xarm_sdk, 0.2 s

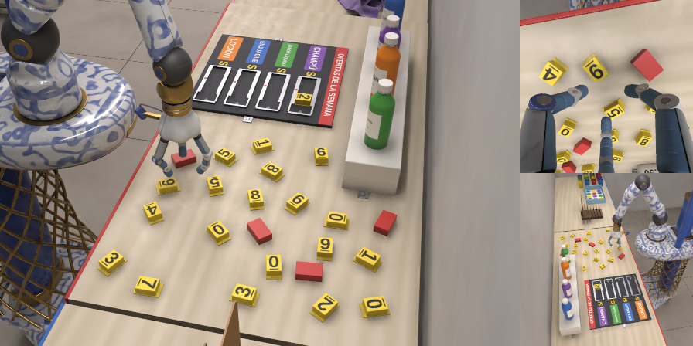R 376 -37 72, 0 0 -100, 61 79 0, 61, tips 0 -39 147, 34 19 147, -33 19 147. Base. Camera 758 -944 945, -17 71 -68, 97 22 0
arm.set_servo_cartesian([375.9, -37.2, 72.1, -179.9, -0.1, 142.1])
arm.set_gripper_position(366)
arm.move_thumb(0.0, -38.7, 146.7)
arm.move_index(33.8, 19.1, 146.8)
arm.move_middle(-33.3, 19.0, 146.9)
base.move(0.0, 0.0, 0.0)

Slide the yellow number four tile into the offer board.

arm.set_servo_cartesian([345.6, -90.1, 71.8, -179.7, -0.2, 136.4])
arm.set_gripper_position(365)
arm.move_thumb(0.0, -38.7, 146.6)
arm.move_index(34.2, 19.3, 146.9)
arm.move_middle(-33.2, 19.0, 146.9)
base.move(0.0, 0.1, 0.0)
